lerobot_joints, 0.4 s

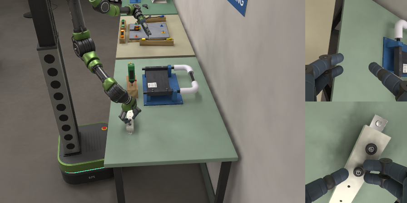R joints 65 2 68 43 -72 81, 307 -524 31, 2 1 -100, -94 -34 -2, 21, tips 0 -20 129, 12 19 130, -12 18 131. L joints 31 26 52 68 -104 48, 610 324 210, 38 -49 -79, -15 -87 47, 41, tips 0 30 145, 12 -29 146, -12 -29 146. Torso joints 833. Base. Camera 151 -1790 1049, 18 80 -57, 97 -23 -1
{"right_j1.pos": 64.9, "right_j2.pos": 2.4, "right_j3.pos": 68.4, "right_j4.pos": 43.4, "right_j5.pos": -72.5, "right_j6.pos": 80.7, "right_grip.pos": 17, "right_thumb_x.pos": 0.0, "right_thumb_y.pos": -19.6, "right_thumb_z.pos": 129.2, "right_index_x.pos": 11.5, "right_index_y.pos": 18.6, "right_index_z.pos": 130.4, "right_middle_x.pos": -11.5, "right_middle_y.pos": 18.2, "right_middle_z.pos": 131.2, "left_j1.pos": 31.2, "left_j2.pos": 26.5, "left_j3.pos": 52.3, "left_j4.pos": 68.5, "left_j5.pos": -104.5, "left_j6.pos": 48.0, "left_grip.pos": 33, "left_thumb_x.pos": 0.0, "left_thumb_y.pos": 29.7, "left_thumb_z.pos": 145.0, "left_index_x.pos": 11.5, "left_index_y.pos": -28.8, "left_index_z.pos": 146.4, "left_middle_x.pos": -11.5, "left_middle_y.pos": -28.7, "left_middle_z.pos": 146.4, "t1.pos": 833.0, "forward.pos": 0.0, "left.pos": 0.0, "turn_left.pos": 0.0}

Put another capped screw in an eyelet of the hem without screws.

{"right_j1.pos": 64.9, "right_j2.pos": 2.6, "right_j3.pos": 67.5, "right_j4.pos": 43.6, "right_j5.pos": -71.9, "right_j6.pos": 80.2, "right_grip.pos": 15, "right_thumb_x.pos": 0.0, "right_thumb_y.pos": -17.2, "right_thumb_z.pos": 129.2, "right_index_x.pos": 11.5, "right_index_y.pos": 16.2, "right_index_z.pos": 130.3, "right_middle_x.pos": -11.5, "right_middle_y.pos": 15.2, "right_middle_z.pos": 130.6, "left_j1.pos": 31.2, "left_j2.pos": 26.5, "left_j3.pos": 52.3, "left_j4.pos": 68.5, "left_j5.pos": -104.4, "left_j6.pos": 48.0, "left_grip.pos": 33, "left_thumb_x.pos": 0.0, "left_thumb_y.pos": 29.8, "left_thumb_z.pos": 144.9, "left_index_x.pos": 11.5, "left_index_y.pos": -28.9, "left_index_z.pos": 146.3, "left_middle_x.pos": -11.5, "left_middle_y.pos": -28.8, "left_middle_z.pos": 146.3, "t1.pos": 833.0, "forward.pos": 0.0, "left.pos": 0.1, "turn_left.pos": 0.0}
